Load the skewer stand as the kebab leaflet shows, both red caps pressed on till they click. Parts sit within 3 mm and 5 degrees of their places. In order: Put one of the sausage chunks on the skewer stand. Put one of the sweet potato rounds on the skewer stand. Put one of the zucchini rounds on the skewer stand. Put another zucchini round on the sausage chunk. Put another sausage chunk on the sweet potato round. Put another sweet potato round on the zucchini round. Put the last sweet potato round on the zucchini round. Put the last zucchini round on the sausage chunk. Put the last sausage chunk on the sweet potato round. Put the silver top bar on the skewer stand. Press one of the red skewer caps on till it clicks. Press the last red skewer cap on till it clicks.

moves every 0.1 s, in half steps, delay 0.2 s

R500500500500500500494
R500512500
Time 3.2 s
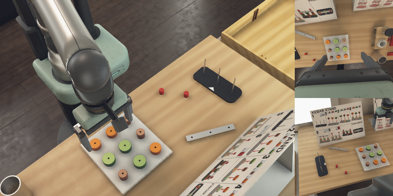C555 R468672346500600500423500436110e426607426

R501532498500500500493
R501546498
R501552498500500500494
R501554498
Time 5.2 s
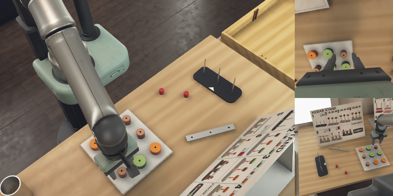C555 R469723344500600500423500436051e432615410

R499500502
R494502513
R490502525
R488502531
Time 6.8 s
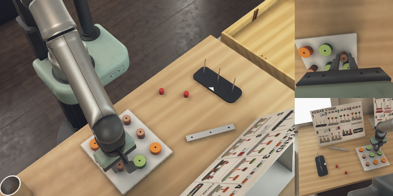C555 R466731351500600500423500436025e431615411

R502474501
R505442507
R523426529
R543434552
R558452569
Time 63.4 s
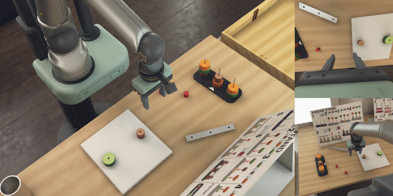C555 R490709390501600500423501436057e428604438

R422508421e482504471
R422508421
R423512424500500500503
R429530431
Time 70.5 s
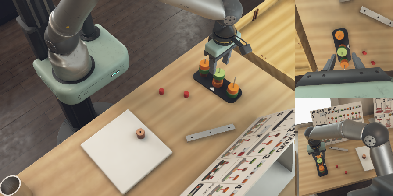C555 R544707425500600500423500436052e460617429

R419506438
R416508439
R414508437
R416508439
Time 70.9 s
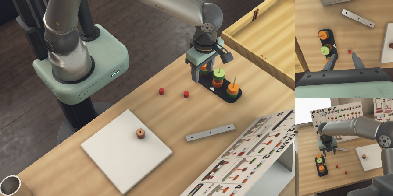C555 R527707412500600500424500436052e447611430

R415508440
R415508440
R416506439
R416506439
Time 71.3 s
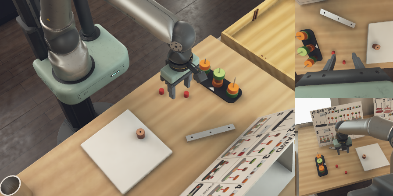C555 R508709399500600500423500436052e437607433

R416508439
R419514441
R427534447
R438554456e489508466
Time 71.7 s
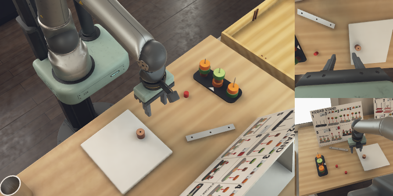C555 R490711385500600500423500436052e430605434

R461564472
R484558488
R497536498
hold
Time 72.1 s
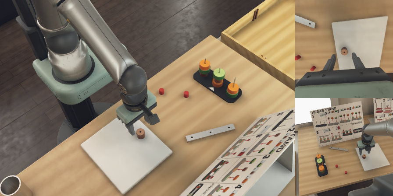C555 R481723378500600500424500436052e430608426

hold
hold
R501518498
R503536500
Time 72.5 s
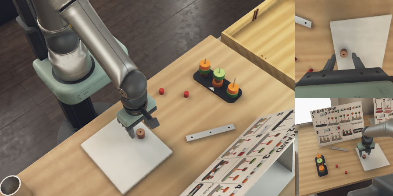C555 R481725378500600500423500436052e430608425

R503534500
R500518500500500500470
R500508500
R500504500
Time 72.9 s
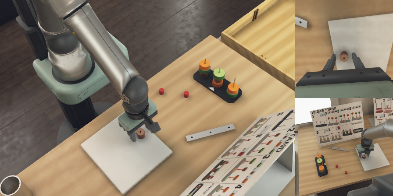C555 R481731378500600500423500436041e432610421

hold
hold
R500502500500500500495
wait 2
R502472501500500500507
R508442503
R530426516
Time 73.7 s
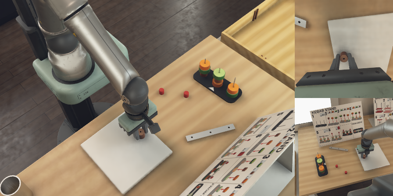C555 R481731378500600500423500436025e432609422

R556430526
R577448538
R590464544
R595472545
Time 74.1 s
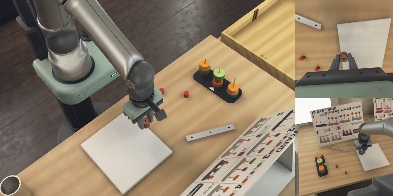C555 R490715382500600500423500436025e432607430

R596474546
R596476546
R595476545
R594478546
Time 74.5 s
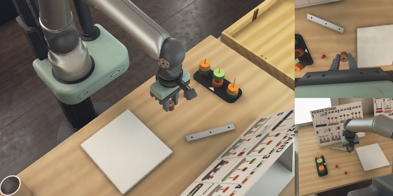C555 R511709393499600500423500436025e440609428

R595480547
R596484546e556528483
R598488547e562534486
R596490546e567538492
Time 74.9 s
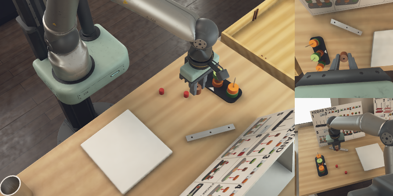C555 R532704403499600500423500436025e452615425

R594492546
R581494539
R563496530
R535498517
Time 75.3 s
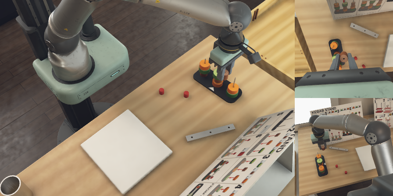C555 R553702413499600500423500436025e467623425

hold
hold
hold
R500524500
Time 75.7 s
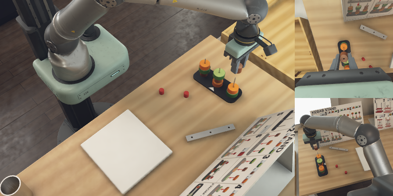C555 R559702417500600500423500436025e471626425

R500548500
R500550500
R500538500
R500542500
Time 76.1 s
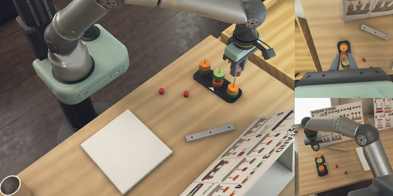C555 R559708417499600500423500436025e472627424

R500554500
R500552500
R500540500
R500522500
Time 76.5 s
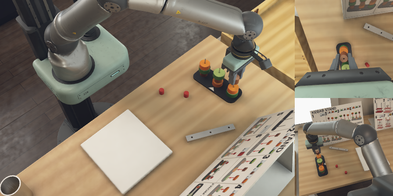C555 R559719417500600500424500436025e475630423

hold
hold
R500500500500500500514
hold
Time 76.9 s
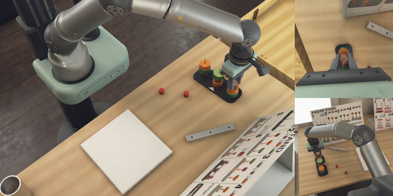C555 R559723417500600500424500436025e475631423

hold
hold
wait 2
R500470500
R498440499
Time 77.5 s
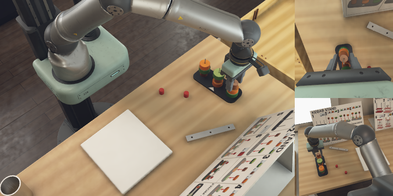C555 R559723417500600500424500436039e475631423

R490422487500492500500
R482424468500480500500
R467460445500458500500e462486470
R456500427500436500503
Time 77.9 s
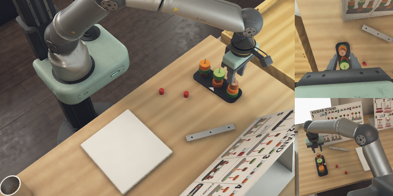C555 R557708413500600500428500430039e470626423

R451524417500426500500
R451532420500424500503
R451536420500424500500
R452542422500428500500
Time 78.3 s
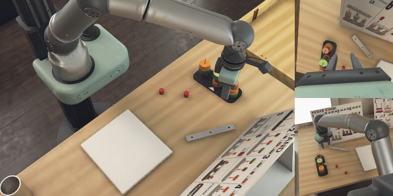C555 R547711396500600500473500404044e462626413

R458556434500438500500
R467570445500450500500
R480572467500472500500
R488564486e506526474
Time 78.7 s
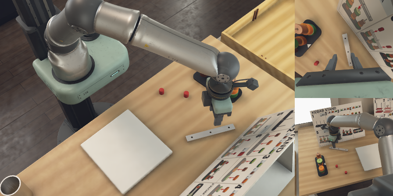C555 R538723381500600500520500402044e457630402

R498538496
hold
hold
hold
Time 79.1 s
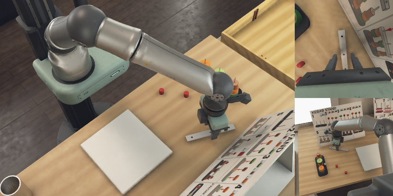C555 R537732379500600500524500403044e458634399

R498512499499498502500
R498522499
R500520500
R500510500501500498460
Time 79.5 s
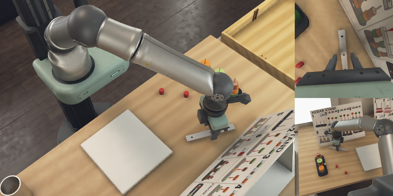C555 R537734379500600500525500403044e458635398

R500504500501500498460
R500504500500500500465
hold
hold
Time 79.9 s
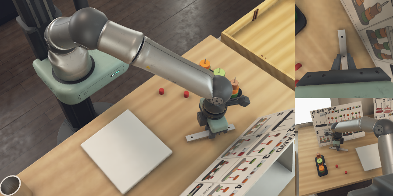C555 R537735379500600500525500403020e459635398

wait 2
R502474501
R501442506500502500500
R502418520500514500500
R506414541500530500500
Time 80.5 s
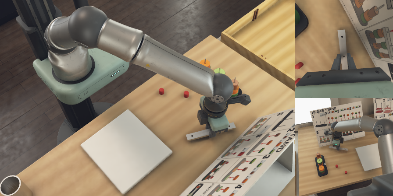C555 R537729380500600500524500403020e457633400

R510420561500548500500
R510432577500560500500
R514448588502564501500
R515462594502566501500e506474553
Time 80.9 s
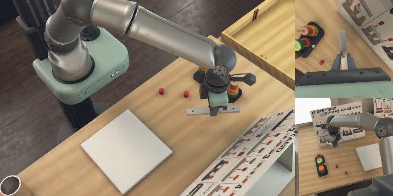C555 R538712392501600500491500400020e455623412

R516480599500566500500e509478550
R515494601500564500500
R513502587500556500500
R510504564500542500500
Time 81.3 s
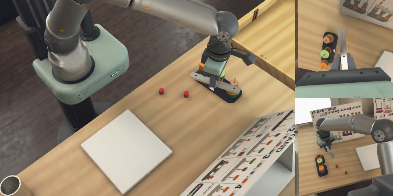C555 R542707414500600500444500417020e457617424

R507502536501524498500
hold
hold
hold
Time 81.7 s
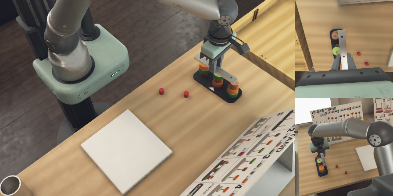C555 R543708423501600500428500430020e458616428

R515502517
R530506529
R527518527499498502500
R514526514
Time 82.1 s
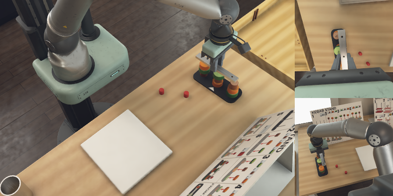C555 R546708426500600500428500430020e461618429

R505526507
R502524501
R500526500
R500528500
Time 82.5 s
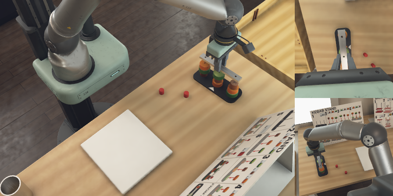C555 R548714428500600500429500430020e465620428

R500518500
hold
hold
R498500499500500500512
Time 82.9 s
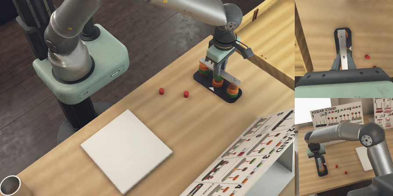C555 R548718428500600500429500430020e466621428

hold
hold
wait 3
R500472500
R496446499500500500503
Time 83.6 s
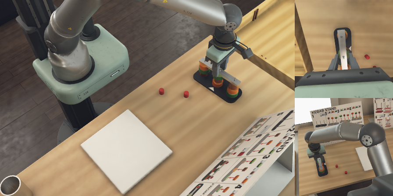C555 R548718428500600500429500430032e466621428

R470444496
R439460493
R415486491
R405510491502500501504
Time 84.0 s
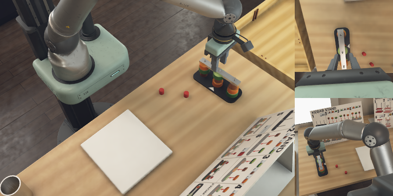C555 R543708427500600500429500430035e457615431

R400520487
R400520487500500500500
R402522489
R403528490500500500504
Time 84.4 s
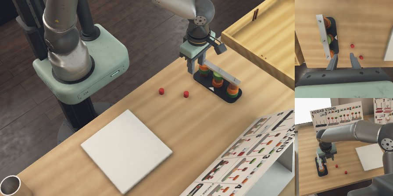C555 R522710425500600500429500430039e442607437

R416546490
R432564492
R458568495
R481558498
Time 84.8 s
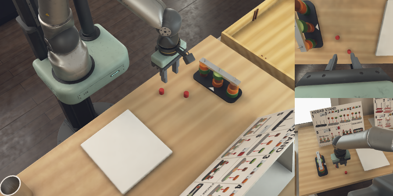C555 R503719422501600500429501430043e434604442

R496534499
hold
hold
hold
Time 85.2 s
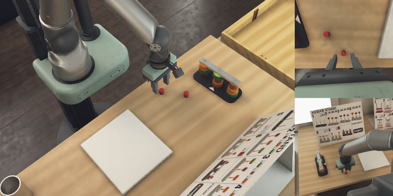C555 R499729422500600500429500430043e437606438

hold
hold
R502520501
R502536501e521514471
R502532501
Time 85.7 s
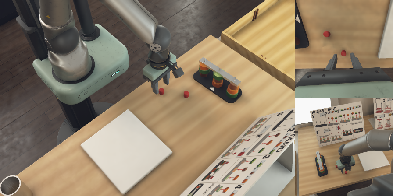C555 R499730422501600500429500430043e438606437

R500518500500500500460
R500508500500500500460
R500504500500500500460
hold
